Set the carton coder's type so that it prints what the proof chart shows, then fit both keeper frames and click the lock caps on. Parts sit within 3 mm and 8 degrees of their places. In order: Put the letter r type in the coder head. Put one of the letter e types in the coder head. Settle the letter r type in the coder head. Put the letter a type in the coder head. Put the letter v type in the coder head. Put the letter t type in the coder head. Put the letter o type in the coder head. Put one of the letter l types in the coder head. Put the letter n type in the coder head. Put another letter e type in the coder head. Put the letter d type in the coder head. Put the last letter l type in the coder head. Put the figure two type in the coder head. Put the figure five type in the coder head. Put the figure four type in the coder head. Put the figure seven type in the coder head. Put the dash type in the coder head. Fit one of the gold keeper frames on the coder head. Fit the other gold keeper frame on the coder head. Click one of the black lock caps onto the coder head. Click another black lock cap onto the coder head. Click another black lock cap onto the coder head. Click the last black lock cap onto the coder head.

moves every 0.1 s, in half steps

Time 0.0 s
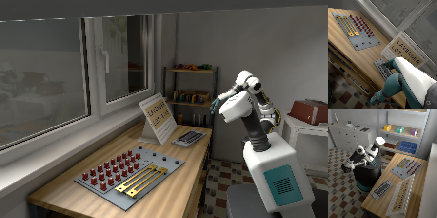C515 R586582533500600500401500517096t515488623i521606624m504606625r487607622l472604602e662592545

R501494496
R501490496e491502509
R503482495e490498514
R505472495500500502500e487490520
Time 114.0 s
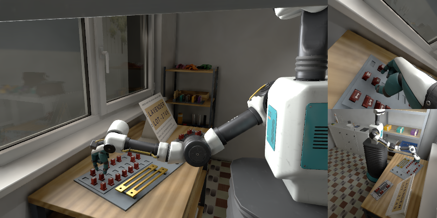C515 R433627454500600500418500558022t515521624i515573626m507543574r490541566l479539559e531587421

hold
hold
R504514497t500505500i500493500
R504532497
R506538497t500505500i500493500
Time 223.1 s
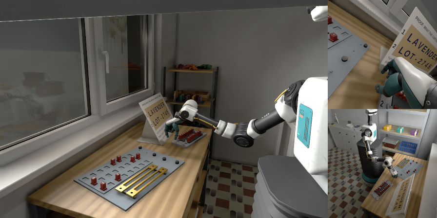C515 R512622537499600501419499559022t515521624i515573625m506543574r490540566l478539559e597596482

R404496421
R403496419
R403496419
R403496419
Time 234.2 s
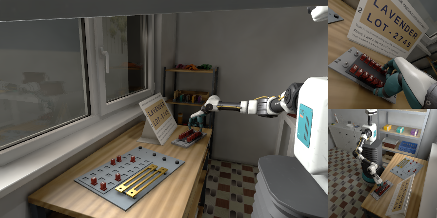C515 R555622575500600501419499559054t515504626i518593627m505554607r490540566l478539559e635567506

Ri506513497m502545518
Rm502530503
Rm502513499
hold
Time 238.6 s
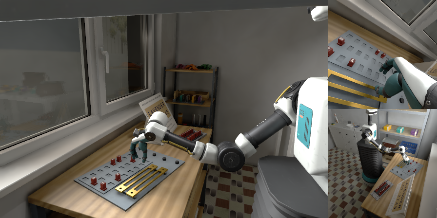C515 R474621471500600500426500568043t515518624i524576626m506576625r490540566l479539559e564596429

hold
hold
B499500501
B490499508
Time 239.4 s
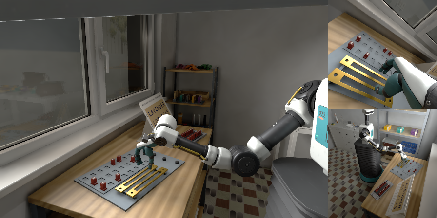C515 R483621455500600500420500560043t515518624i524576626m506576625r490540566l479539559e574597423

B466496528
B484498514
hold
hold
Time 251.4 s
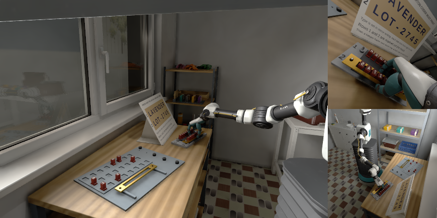C515 R553632573499600500419499559034t515522624i524571626m506571626r490543556l478542551e628578499

R501466496t500492500i500508500m500509500r500498504l500498504
R494448485t500494500i500505500m500506500r500499504l500499503
R483438468r500498507l501498506
R465450438t500499500l501499502
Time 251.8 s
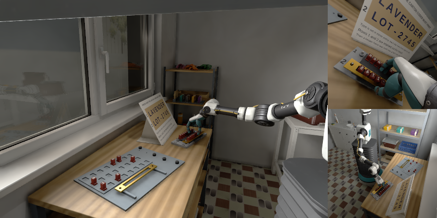C515 R552625570499600500419499559049t515515624i524579626m506579626r490541560l478540554e631575501

R447468413r500500504l500500502
R434488394r500500502l500500502
R430492391r500500502l500500503
R428494391r500500502l501500502
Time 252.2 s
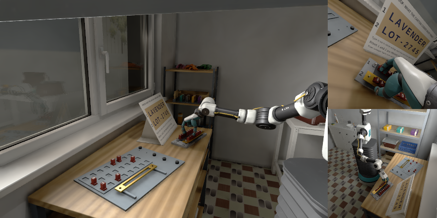C515 R541621553499600500419499559049t515515624i524579626m506579626r490541564l478540558e630581497

R428496391r500500502l501500502
R430496391
R430496391500498500500
R430494391
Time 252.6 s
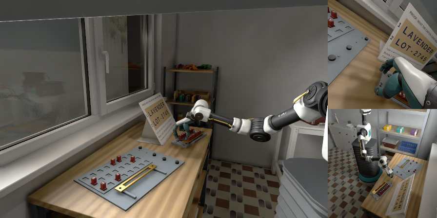C515 R527621534499600500419499559049t515515624i524579626m506579626r490541566l479540559e619592487

R430496391
R430496391
R430496391
R430494391
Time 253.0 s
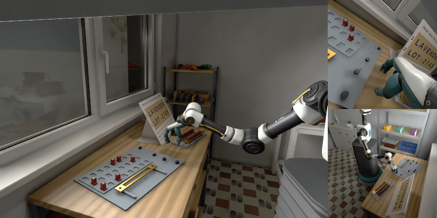C515 R513621514499600500419499559049t515515624i524579626m506579626r490541566l479540559e604599471

R430494391
R430494391500498500500
R430496393
R430496393
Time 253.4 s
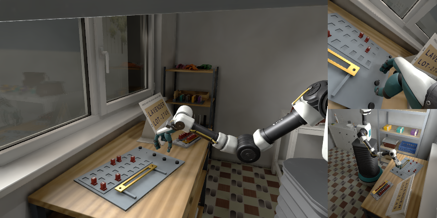C515 R501620496499600500419499558049t515515624i524579626m506579626r490541566l479540559e590600453

R430496391
R430494391
R430494391500500500500
R432496395
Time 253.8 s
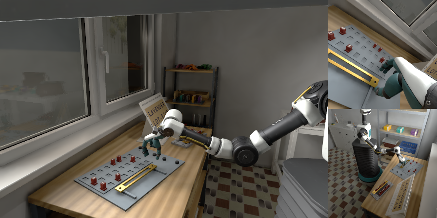C515 R486620474500600500419500558049t515515624i524579626m506579626r490541566l479540559e580595437

R435498398
R447504415
R461508437
R481516464
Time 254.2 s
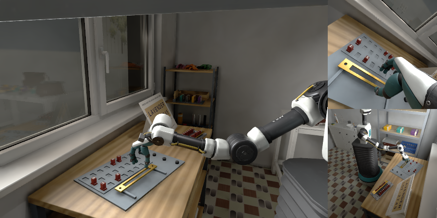C515 R475621458500600500419500558049t515515624i524579626m506579626r490541566l479540559e573587427

R492518485
R501518496
R502512500
hold
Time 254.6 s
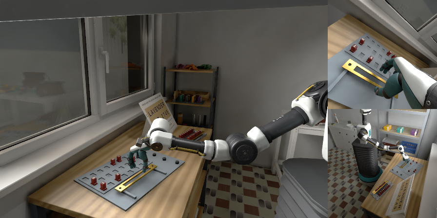C515 R474625456500600500419500558049t515515624i524579626m506579626r490541566l479540559e572587426

hold
hold
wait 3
R502498500
hold
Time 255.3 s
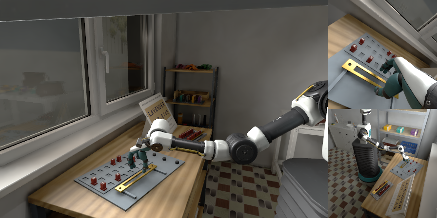C515 R474625457500600500419500558049t515515624i524579626m506579626r490541566l479540559e572587426

hold
hold
R500498500500498500500
R496504503
R496518503
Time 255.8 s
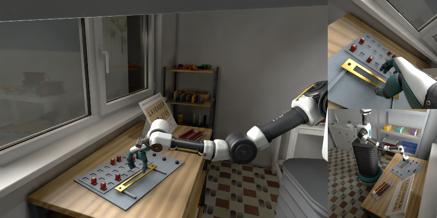C515 R473626457500600500418500557049t515515624i524579626m506579626r490541566l479540559e572586427

R500532500
R502536498
R504532497
R502522498
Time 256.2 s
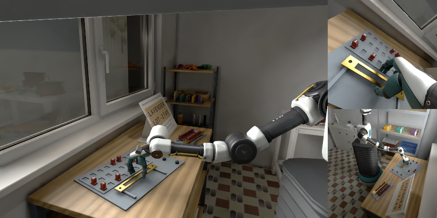C515 R473633457500600500418500557049t515515624i524579626m506579626r490541566l479540559e572586427

R504516499
R502506500
hold
R502496498
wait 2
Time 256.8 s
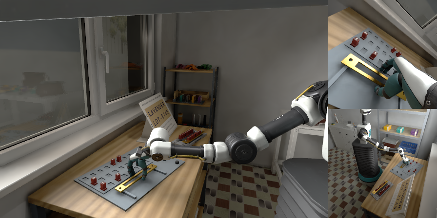C515 R473635457500600500418500557049t515515624i524579626m506579626r490541566l479540559e572586427

Rt500505500i500495500m500494500
hold
Rt500505500i500494500m500494500
Rt500504500i500494500m500494500
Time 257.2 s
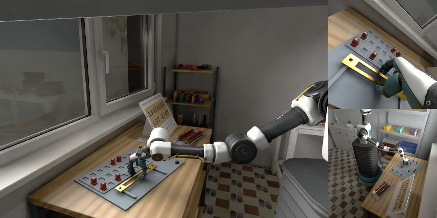C515 R473635457500600500418500557038t515519624i524573626m506573626r490541566l479540559e572587427

Rt500504500i500494500m500494500
Rt500504500i500494500m500494500
Rt500499500i500494500m500499500
Rt500504499i500497499m500497498r500500499
Rt501510498i499496499m500495498r500500497l500500498
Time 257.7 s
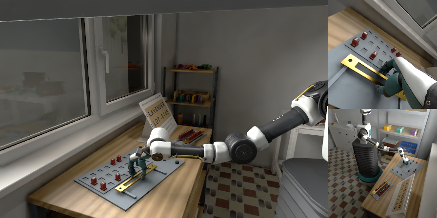C515 R473635457500600500418500557034t515519625i524568626m506569626r490541566l479540559e572586427

Rt501516497i499496498m500494498
Ri499495498r500500497l501500497
Ri499493498m500493498r500500497
R502488498l501501498
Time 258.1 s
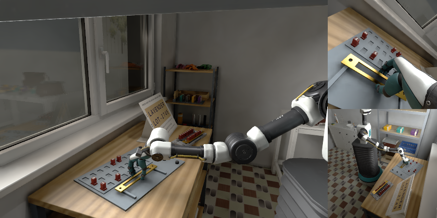C515 R473635457500600500418500557031t515522624i524568625m506568625r490541563l479540557e572587427

R502476498r500500497l500500498
R504456501
R507432505r500500497l500500498
R522422527500498500500
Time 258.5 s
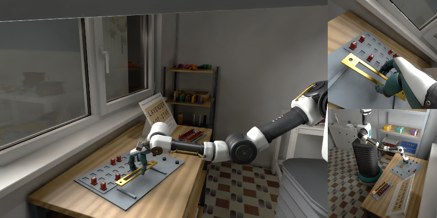C515 R474627458500600500418500557031t515522624i523568625m506568625r490540559l479540554e572587427

R547434558500494500500r500501497l500501498
R570460589500490500500
R579480602500486500500
R582488605500484500500i500494499r500501499l500501498
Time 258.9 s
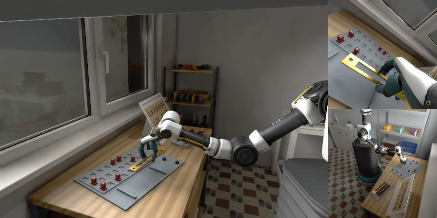C515 R486621474500600500414500552031t515522624i523568625m506568625r490541557l478541552e579594436

R582490603500482500500
R582492603500482500500
R581492601500482500500r499501499
R582492603500482500500
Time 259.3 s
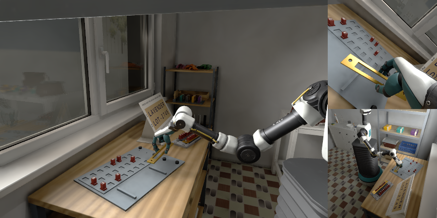C515 R501621493500600500409500541031t515522624i524568626m507568625r490542556l478542551e592600454

R582492603500482500500
R582492605500484500500
R582492603500486500500
R574492592500490500500
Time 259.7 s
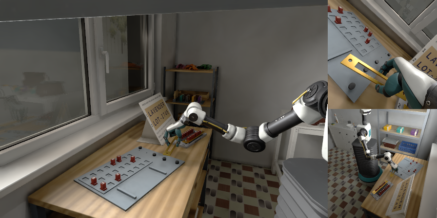C515 R516621513500600500405500532031t515522624i524568626m507568626r489543556l478542551e608598476

R559492574500494500500
R542494552
R530494536
R519494519
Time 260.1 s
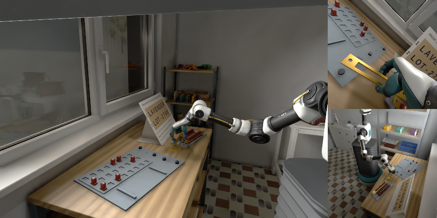C515 R524620523500600500405500530031t515522624i524568626m507568626r489543556l478542551e619592486

hold
hold
hold
hold
B505498494
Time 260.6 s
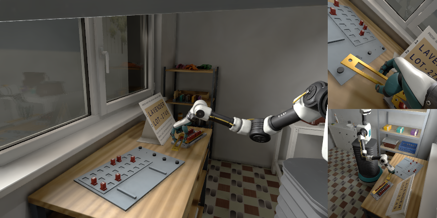C515 R524620524500600500405500530031t515522624i524568626m507568626r489543556l478542551e620591488

B514494485
B524490473
Rt502514497 B533486463
B539482456
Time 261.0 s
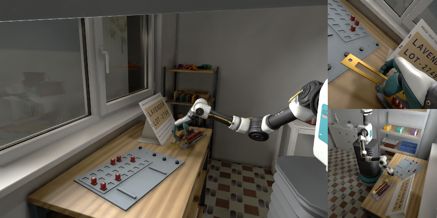C515 R527620536500600500407500536031t515522624i524568626m507568626r489543556l478542551e619591493

B544479451
B546478448
B546479447
B543481451
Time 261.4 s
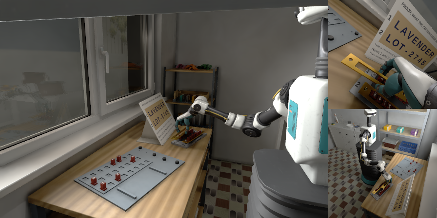C515 R533621563500600500413500550031t516522624i524568626m507568625r489543556l478542551e619591507

B538484458
B531487466
B521490476
B511495487
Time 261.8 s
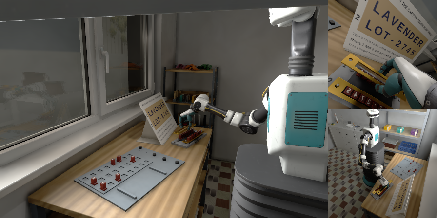C515 R539621580500600500419500558031t516522624i524568626m507568625r489543556l478542551e620591516

hold
hold
hold
hold
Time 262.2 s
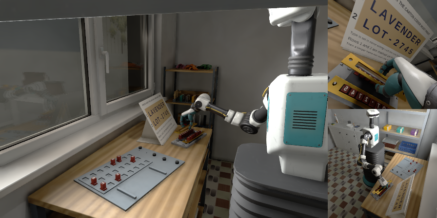C515 R541620580500600500419500559031t516522624i524568626m507568625r489543556l478542551e620591516

hold
hold
hold
hold
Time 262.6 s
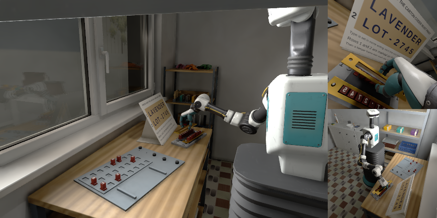C515 R540621581500600500419500559031t516522624i524568626m507568625r489543556l478542551e620591516

R504500499
R506510501
R507516503500502500500
R504516501
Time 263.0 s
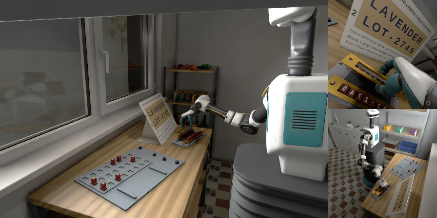C515 R541623582500600500419500559031t516522624i524568626m507568625r489543556l478542551e620592516

R502510500
R501506496
R501500496
hold
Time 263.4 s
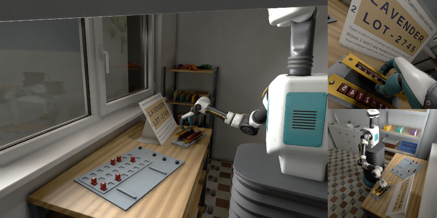C515 R541625582500600500420500559031t516522624i524568626m507568625r489543556l478542551e620593515

hold
R502502500
R502510500
R502514500
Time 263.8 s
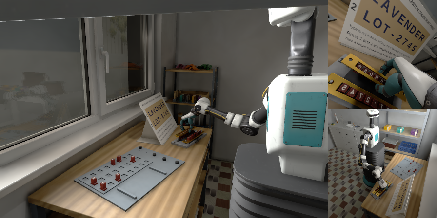C515 R541627582500600500420500559031t516522624i524568626m507568625r489543556l478542551e620593515

R502514498
R502512498t500514497i499493498m499494498
R502514498
R502510498
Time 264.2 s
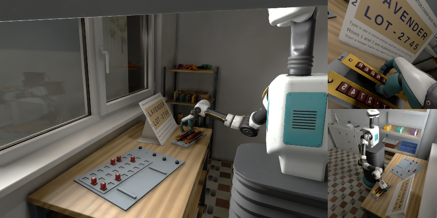C515 R541631582500600500420500559031t515522624i524568625m506568625r489543556l478542551e620594514

R501508496
R501504496
R502502498
R502498498
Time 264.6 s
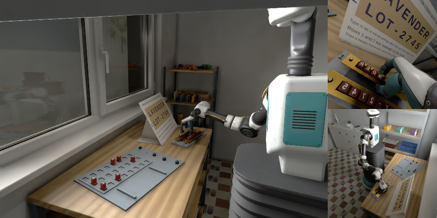C515 R541632582500600500419500559031t515522624i524568625m506568626r489543556l478542551e619595513

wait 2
R502496498t500507499i499496499m500497499
Rt500501500i500499500m500499500
R502494498t500498500i500502500m500502500
R502490498t500496500i500504500m500504500
R502480498t500491500i500510500m500510500r500499502l500499501
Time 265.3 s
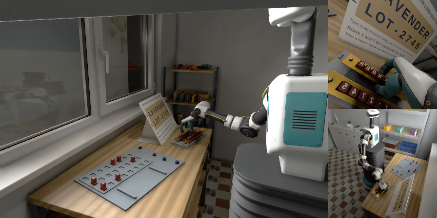C515 R541632582500600500420500559035t515520624i524570626m506570626r489543556l478542551e619595513

R499468494m500509500r501497503l501498505
R494452485t500497500i500506500r500498506l500499504
R487442469500498502500m500501499r500499504l501498504
R473452439500492500500l501499504
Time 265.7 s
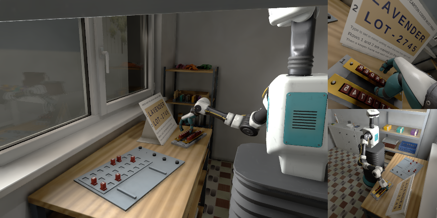C515 R540625580499600500419499559050t515514624i524579626m506579626r490540561l478540555e620593515

R460472409500486500500r500500502l501499504
R449488388500480500500r500500502
R449494384500478500500r500500502
R449496384500476500500r500500502l500500501
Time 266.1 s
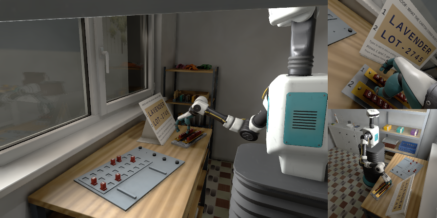C515 R532622562499600501413499550049t515515624i524579626m506579625r490540563l479539559e617599509

R449498384500476500500r500500502
R447498384500474498500r500500502
R447496384500474498500
R447496386500474500500
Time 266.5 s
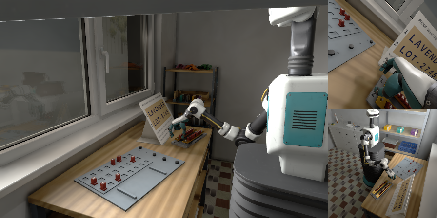C515 R522622541500600501407500536049t515515624i524579626m506579625r490540566l478539559e606608496

R449496384498474500500
R449496386498474500500
R449496384500476500500
R449498388500480500500
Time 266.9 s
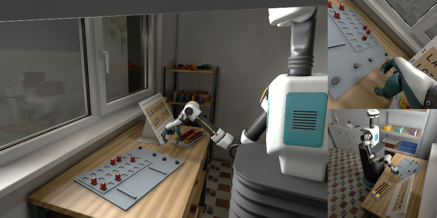C515 R512622520500600500402500520049t515515624i524579626m506579625r490540566l478539559e593613478

R452500394500486500500
R461506415500492500500
R473512437500496500500
R487518466
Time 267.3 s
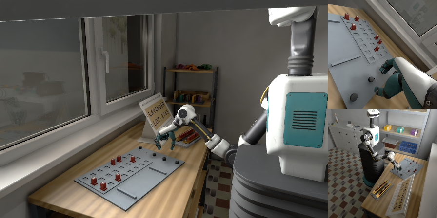C515 R504623504500600500401500513049t515515624i524579626m506579625r490540566l478539559e583613461

R496520484
R499516496
R502510498
hold
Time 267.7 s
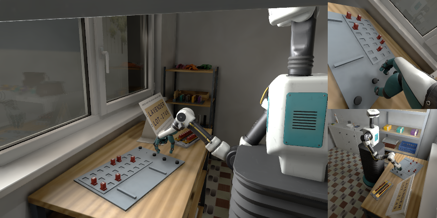C515 R504627502500600500401500513049t515515624i524579626m506579625r490540566l478539559e584613458

hold
R500496498
hold
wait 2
R500518498t500505500i500495500m500495500
